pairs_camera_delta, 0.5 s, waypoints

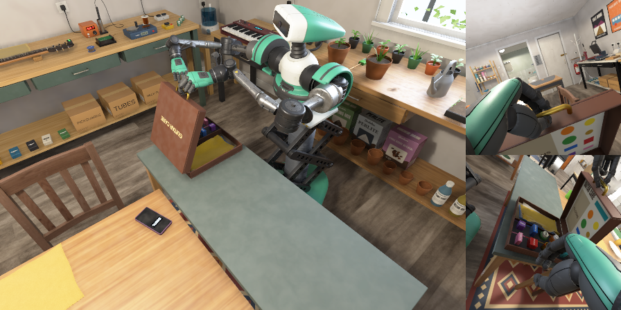R -253 -376 1505, 7 78 62, 32 57 -76, 14, tips 15 32 124, 23 61 126, 6 62 125, -10 40 66, -21 39 59. L -210 -265 1174, -67 55 51, 64 9 76, 0, tips 15 -39 123, 24 -52 125, 5 -47 122, -10 -43 56, -22 -42 51. Base. Camera 1717, -4 -73 -68

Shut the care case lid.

R: position x=+0 y=+0 z=+0 grip=+1 thumb thumb_x=+0 thumb_y=+0 thumb_z=+0 index index_x=+0 index_y=+1 index_z=+0 middle middle_x=+0 middle_y=+0 middle_z=+0 ring ring_x=+0 ring_y=+0 ring_z=-1 little little_x=+0 little_y=+0 little_z=+0 | L: position x=+47 y=-5 z=+44 rotation rx=-3.4 ry=-2.2 rz=+2.9 thumb thumb_x=+2 thumb_y=-13 thumb_z=-5 index index_x=-2 index_y=+8 index_z=-3 middle middle_x=+0 middle_y=+2 middle_z=-1 ring ring_x=-1 ring_y=+0 ring_z=+0 little little_x=+1 little_y=+1 little_z=+0 | base forward=+0 left=+0 turn_left=+0.0
